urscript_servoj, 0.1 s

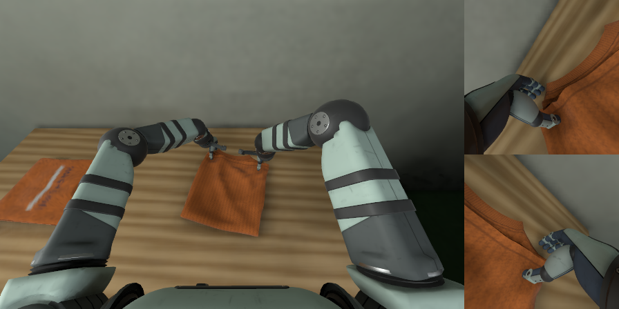R joints 112 -3 22 85 33 1 21, 574 -130 21, -13 5 -99, 92 -38 -14, 58, tips 13 4 104, 17 74 105, 3 75 105, -11 75 102. L joints 95 8 50 60 38 -1 -38, 637 89 18, -14 2 -99, -98 15 14, 56, tips 13 -5 104, 18 -74 106, 3 -74 105, -11 -74 102. Torso joints 728. Base. Head 0 52. Camera 131 0 654, 61 0 -79, 0 -100 0
servoj([1.9573, -0.0555, 0.3852, 1.4909, 0.5746, 0.0111, 0.3743]) # right
rq_move(72) # right
set_thumb([0.013, 0.004, 0.104]) # right
set_index([0.017, 0.074, 0.105]) # right
set_middle([0.003, 0.075, 0.105]) # right
set_ring([-0.011, 0.075, 0.102]) # right
servoj([1.6658, 0.1466, 0.8790, 1.0522, 0.6666, -0.0106, -0.6644]) # left
rq_move(77) # left
set_thumb([0.013, -0.005, 0.104]) # left
set_index([0.018, -0.074, 0.106]) # left
set_middle([0.003, -0.074, 0.105]) # left
set_ring([-0.011, -0.074, 0.102]) # left
set_torso([0.728])
set_base([0.000, 0.000, 0.0000])
set_head([-0.0009, 0.9061])

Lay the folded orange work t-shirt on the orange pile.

servoj([1.9561, -0.0621, 0.3794, 1.5082, 0.5668, 0.0553, 0.3681]) # right
rq_move(71) # right
set_index([0.017, 0.075, 0.106]) # right
servoj([1.6687, 0.1719, 0.8801, 1.1039, 0.6374, 0.0469, -0.6550]) # left
rq_move(78) # left
set_index([0.018, -0.074, 0.105]) # left
set_head([0.0016, 0.9070])
